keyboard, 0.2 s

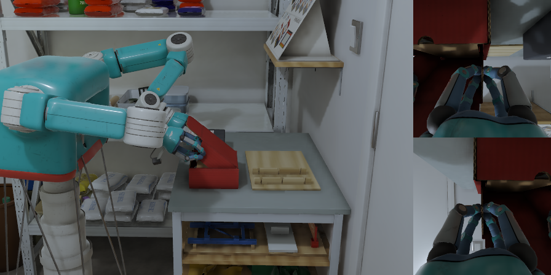R -18 497 1355, 87 49 -1, 35 -61 71, 3, tips 0 -8 122, 8 0 123, 0 8 123, -8 0 123. L -16 499 1497, 83 56 -3, -36 58 73, 3, tips 0 9 122, 7 0 123, 0 -7 123, -9 0 123. Base. Camera 608, 0 31 95, 100 0 0

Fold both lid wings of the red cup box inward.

R> z2 thumb 0 -9 4 index 13 1 6 middle 1 15 7 ring -15 1 8 L> x3
